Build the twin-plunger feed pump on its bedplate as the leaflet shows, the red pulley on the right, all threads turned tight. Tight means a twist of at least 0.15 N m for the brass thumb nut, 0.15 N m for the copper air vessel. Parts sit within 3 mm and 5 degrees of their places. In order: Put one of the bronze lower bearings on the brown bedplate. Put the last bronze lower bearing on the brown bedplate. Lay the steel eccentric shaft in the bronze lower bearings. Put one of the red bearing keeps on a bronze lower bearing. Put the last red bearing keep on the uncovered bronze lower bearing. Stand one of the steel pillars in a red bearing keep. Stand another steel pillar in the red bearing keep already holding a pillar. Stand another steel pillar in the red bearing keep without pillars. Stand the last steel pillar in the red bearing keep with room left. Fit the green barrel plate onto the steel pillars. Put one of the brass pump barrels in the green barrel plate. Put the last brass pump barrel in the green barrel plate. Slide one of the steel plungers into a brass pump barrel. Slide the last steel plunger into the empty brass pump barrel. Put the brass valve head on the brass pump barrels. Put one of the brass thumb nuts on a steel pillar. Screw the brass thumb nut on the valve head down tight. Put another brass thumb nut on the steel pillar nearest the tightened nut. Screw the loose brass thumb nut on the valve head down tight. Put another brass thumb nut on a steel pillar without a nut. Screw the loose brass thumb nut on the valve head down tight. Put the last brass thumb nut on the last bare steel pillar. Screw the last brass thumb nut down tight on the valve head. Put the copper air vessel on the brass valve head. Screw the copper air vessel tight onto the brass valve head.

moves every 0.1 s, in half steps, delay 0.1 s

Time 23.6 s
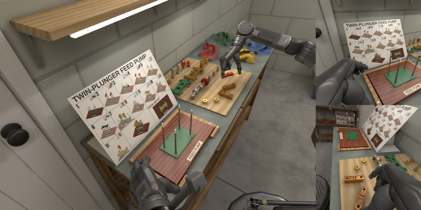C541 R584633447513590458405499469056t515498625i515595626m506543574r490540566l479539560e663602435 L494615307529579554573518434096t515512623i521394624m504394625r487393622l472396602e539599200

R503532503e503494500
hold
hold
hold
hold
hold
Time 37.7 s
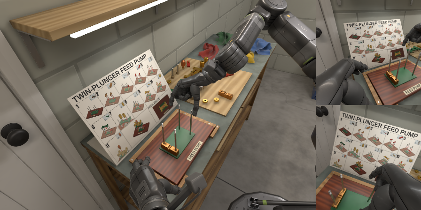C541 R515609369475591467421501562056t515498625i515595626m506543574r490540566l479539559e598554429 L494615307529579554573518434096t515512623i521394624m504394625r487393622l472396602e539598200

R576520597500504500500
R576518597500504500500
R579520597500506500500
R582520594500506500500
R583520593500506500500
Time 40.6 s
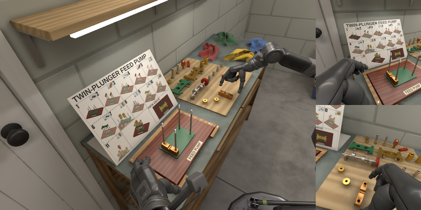C541 R577638428470590469428500570056t515498625i515595626m506543574r490540566l479539559e682621416 L494615307529579554573518434096t515512623i521394624m504394625r487393622l472396602e539598200

R489530498e496506499
R497532500e502510491
R500528500e504510490
R501518499e504504493
Re501502496
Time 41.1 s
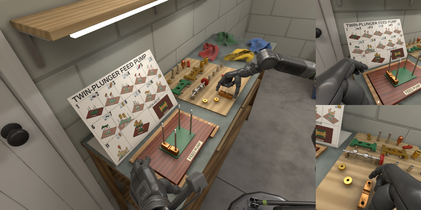C541 R574645428470590469428500570056t515498625i515595626m506543574r490540566l479539559e682622415 L494615307529579554573518434096t515512623i521394624m504394625r487393622l472396602e539599200

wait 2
R500498500t500501500i500499500
Rt500503500i500497500
hold
Rt500503500i500497500
Rt500503500i500498500
Ri500497500
Rt500503500
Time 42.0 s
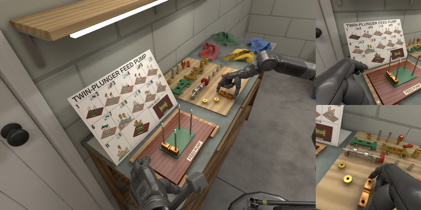C541 R575646428470590469428500570048t515503625i515590626m506543574r490540566l479539559e682622415 L494615307529579554573518434096t515512623i521394624m504394625r487393622l472396602e539598200

Ri500498500
Rt500503500i500497500
hold
Rt500503500i500502500
Rt500501500i500499500
Rt500508500i501491500m500500498r500500498l500500499
Rt500514500i501484500m501500497r500500497l500500497
R500494500t501516499i501483499l501500497
R500478500t501517499i501483499m500500497r500500497
R499456499m500500497r500500497l501501498
R493430493m500500497l500500498e480484528
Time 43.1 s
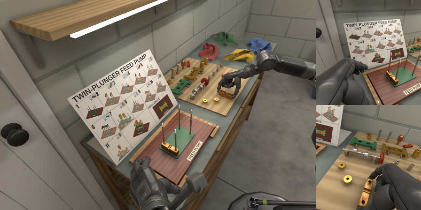C541 R575645428470590469428500570043t515507625i515586626m507543570r490540563l479539556e682622415 L494615307529579554573518434096t515512623i521394624m504394625r487393622l472396602e539598200

R484416488500498500500t501517499m500500497r500500497l500500498e469478540
R455418472500496500500m500500497l500500498e445458563
R426430456500494500500m500500497r500501497l500501498e426432581
R406444443500494500500e413402589
R401450439500494500500t502517499m500501498r500501498l500501498e407382580
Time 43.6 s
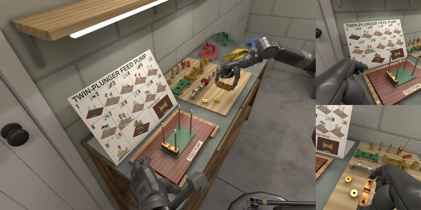C541 R565627422471590468427500568043t515507625i515586626m506544565r490541558l479540553e668609431 L494615307529579554573518434096t515512623i521394624m504394625r487393622l472396602e539599200

R401452433
R405454429500496500500
R410454423500494503500m500501499r500501499l500501499
R416454420500494503500
R421452414499494501500e385394501
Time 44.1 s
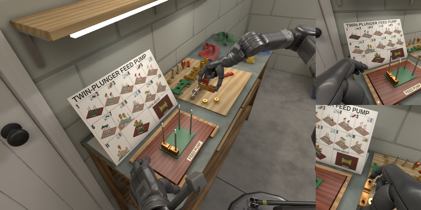C541 R542616406472590467424500565043t515507625i515587626m506545563r490542557l478542551e641580442 L494615307529579554573518434096t515512623i521394624m504394625r487393622l472396602e539598200

R427452408500494500500r499501499e386394488
R434452404500494500500
R439452401
R441456399499494501500
R444462405e405434450
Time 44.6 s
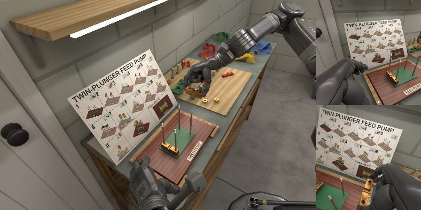C541 R525606384474590466421501562044t515507625i515587626m506545563r490543556l478542551e614558436 L494615307529579554573518434096t515512623i521394624m504394625r487393622l472396602e539598200

R457486428499496501500
R475508453
R492516482
R500506494
hold
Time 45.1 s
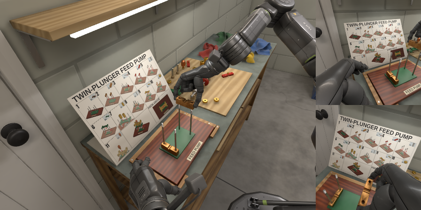C541 R517605370475590465420501560044t515507625i515586626m506545563r489543556l478542551e603552430 L494615307529579554573518434096t515512623i521394624m504394625r487393622l472396602e539598200

hold
hold
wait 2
R504498501
hold
hold
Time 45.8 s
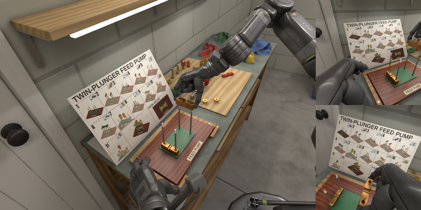C541 R517605370474590465420501560044t515507625i515586626m506545563r489543556l478542551e603553430 L494615307529579554573518434096t515512623i521394624m504394625r487393622l472396602e539598200

R503496503
hold
hold
R503502500504498498500
R500508500507498498500
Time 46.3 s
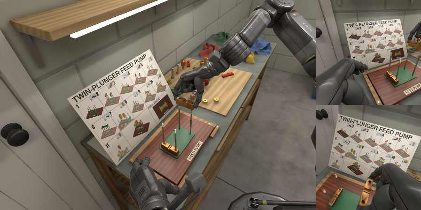C541 R517606371475590465420501559044t515507625i515586626m506545563r489543556l478542551e604553430 L494615307529579554573518434096t515512623i521394624m504394625r487393622l472396602e539598200

R500514500
R500514500
R503514500
R504514501
R503516500
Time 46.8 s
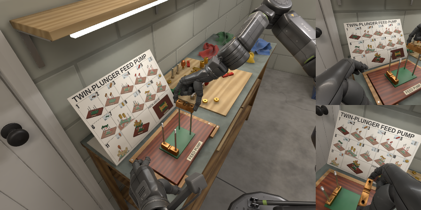C541 R517610371476591467419500559044t516507625i515586626m506545563r489543556l478542551e602554430 L494615307529579554573518434096t515512623i521394624m504394625r487393622l472396602e539598200

R503514500
R503510500
hold
hold
hold
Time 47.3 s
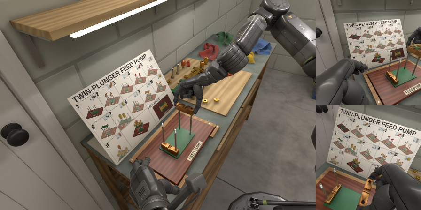C541 R517612371476591467419499559044t516507625i515586626m506545563r489543556l478542551e601555430 L494615307529579554573518434096t515512623i521394624m504394625r487393622l472396602e539598200

R503516500e494502497
R503538500e489508498
R503556500
R501556501500500500500
R503558500
R503558500
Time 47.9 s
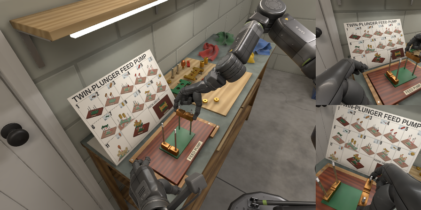C541 R517623371476591467419500559044t516507625i515586626m506545563r489543556l478542551e597560431 L494615307529579554573518434096t515512623i521394624m504394625r487393622l472396602e539598200

R503558500
R501556501e480526498
R503552500
R503546500
R503534500
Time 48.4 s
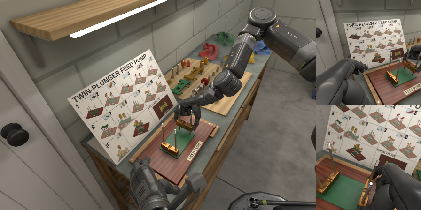C541 R517636371476591467419500559044t516507625i515586626m506545563r489543556l478542551e594565431 L494615307529579554573518434096t515512623i521394624m504394625r487393622l472396602e539599200

R501522501
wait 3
R503498500t501513500i501488500
Rt500504500i500496500
Rt500499500i500501500
Rt500499500i500501500
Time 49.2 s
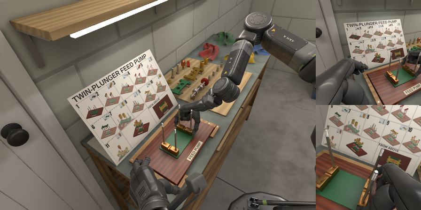C541 R517642371476591467419500559045t516506625i515588626m506545563r489543556l478542551e592569431 L494615307529579554573518434096t515512623i521394624m504394625r487393622l472396602e539599200

Rt500498500i500501500
Rt500498500i500502500
Rt500494500i500506500m500499502r500499502l500499501
Ri500506500m500499505r501497503l501497503
Rm500500506r500499506l500499504
Rm500500506r500499504l501498504
R500496500t499499500m500500505l501499505
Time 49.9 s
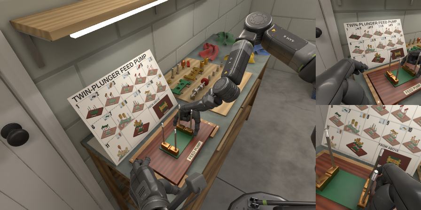C541 R517642371476591467419500559055t516499625i515595626m506545568r490540560l478540554e592569431 L494615307529579554573518434096t515512623i521394624m504394625r487393622l472396602e539599200

R501488499m500499505r500500502l501499504
R501474499r500500502
R503452500r500500502l500500502
R501432501r500500502e520458496
R501410501r500500502
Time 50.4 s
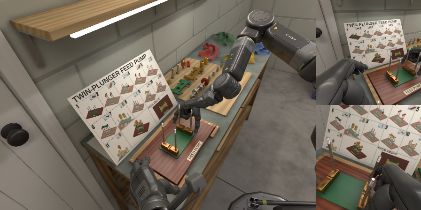C541 R517636371476591467419499559056t515498625i515595626m506544574r490540564l479539559e593567431 L494615307529579554573518434096t515512623i521394624m504394625r487393622l472396602e539599200

R503394500r500500502
R503386500
R501388501e529448489
R501410499
R501434499
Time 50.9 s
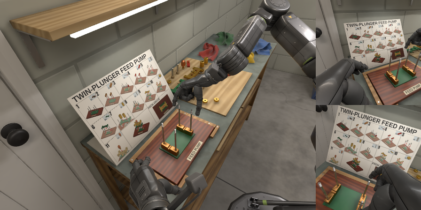C541 R517609371475591467419499559056t515498625i515595626m506544574r490540566l478539559e602553430 L494615307529579554573518434096t515512623i521394624m504394625r487393622l472396602e539598200

R503466500
R501484501
hold
hold
hold
R511504526507500495500t500504500i500496500
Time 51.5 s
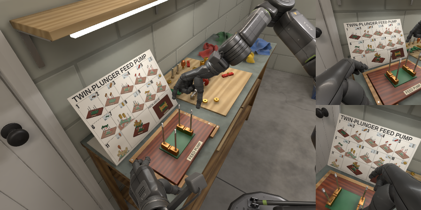C541 R517605371476591467419500559056t515498625i515595626m506544574r490540566l478539559e603551429 L494615307529579554573518434096t515512623i521394624m504394625r487393622l472396602e539598200

R522510553514500491500t500509500i500490500
R533516582519500485500t500510500i500489500e543512521
R538518595523500483500t500509500i500490500e548514522
R541522603525500482500t500509500i500489500e549516521
R543522604526500481500t500509500i500491500e545532525
